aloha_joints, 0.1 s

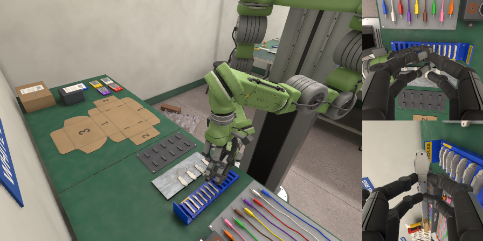R joints -41 -20 19 99 118 41 47, 534 46 97, 95 22 -23, -25 3 -97, 10, tips 18 -13 146, 18 13 146, -18 6 144, -18 -6 144. L joints -20 10 86 16 103 164 -56, 522 54 192, -8 8 -99, 100 0 -8, 17, tips 19 17 146, 18 -16 146, -18 -17 147, -18 17 146. Torso joints 666. Base. Camera 897 277 636, -55 -60 -59, -75 66 2
[-0.343, 0.183, 1.499, 0.274, 1.793, 2.856, -0.978, 0.14, 0.019, 0.017, 0.146, 0.018, -0.016, 0.146, -0.018, -0.017, 0.147, -0.018, 0.017, 0.146, -0.717, -0.345, 0.340, 1.729, 2.058, 0.718, 0.817, 0.08, 0.018, -0.013, 0.146, 0.018, 0.013, 0.146, -0.018, 0.006, 0.144, -0.018, -0.006, 0.144, 0.666, 0.000, 0.000, 0.000]

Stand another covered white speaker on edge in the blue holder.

[-0.446, 0.515, 1.174, 0.171, 1.760, 2.867, -0.892, 0.14, 0.019, 0.017, 0.146, 0.018, -0.017, 0.146, -0.018, -0.017, 0.147, -0.018, 0.017, 0.146, -0.714, -0.343, 0.316, 1.726, 2.018, 0.655, 0.861, 0.00, 0.018, -0.005, 0.143, 0.018, 0.000, 0.141, -0.018, 0.000, 0.142, -0.018, 0.000, 0.142, 0.666, 0.000, 0.000, 0.000]
